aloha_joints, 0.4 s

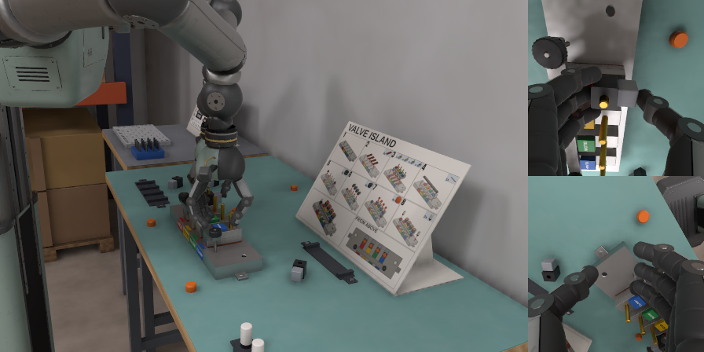R joints 103 50 -118 127 -70 -5 -1, 406 -234 154, 0 1 -100, -97 25 0, 37, tips 0 -28 145, 23 26 147, 0 27 147, -23 26 147. L joints 94 17 -118 116 -65 -8 26, 387 59 93, 0 1 -100, 94 34 0, 43, tips 0 30 145, 23 -23 146, 0 -31 147, -23 -23 146. Torso joints 869. Base. Camera 399 -1098 534, 10 94 -32, 100 -9 4
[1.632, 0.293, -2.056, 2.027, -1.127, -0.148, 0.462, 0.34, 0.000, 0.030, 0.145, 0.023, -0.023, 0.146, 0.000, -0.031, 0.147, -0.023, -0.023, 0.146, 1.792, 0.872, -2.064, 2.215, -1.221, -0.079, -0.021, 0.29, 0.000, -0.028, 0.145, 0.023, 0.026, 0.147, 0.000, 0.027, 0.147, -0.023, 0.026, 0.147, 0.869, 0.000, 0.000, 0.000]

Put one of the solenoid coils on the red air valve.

[1.631, 0.294, -2.057, 2.026, -1.125, -0.148, 0.461, 0.34, 0.000, 0.030, 0.145, 0.023, -0.023, 0.146, 0.000, -0.032, 0.147, -0.023, -0.023, 0.146, 1.757, 0.848, -2.049, 2.148, -1.213, -0.079, 0.116, 0.41, 0.000, -0.037, 0.145, 0.023, 0.035, 0.147, 0.000, 0.035, 0.147, -0.023, 0.035, 0.147, 0.868, 0.000, 0.000, 0.000]
